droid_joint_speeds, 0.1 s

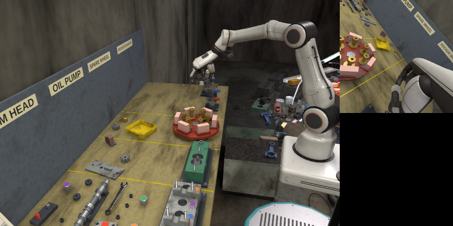R joints 32 20 85 19 65 -100, 664 -244 181, 8 -11 -99, 86 51 1, 9, tips 25 46 154, 25 88 157, 9 64 89, -15 61 79, -31 60 72. Torso joints 464. Camera 247 1145 737, 37 -81 -46, -92 -39 -4

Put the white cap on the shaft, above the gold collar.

[0.20, -0.06, -0.03, -0.16, -0.17, 0.55, 1.00, 0.000, 0.000, 0.000, 0.000, 0.000, 0.000, 0.000, 0.000, 0.000, 0.000, 0.000, 0.000, 0.000, 0.000, 0.000, 0.000]
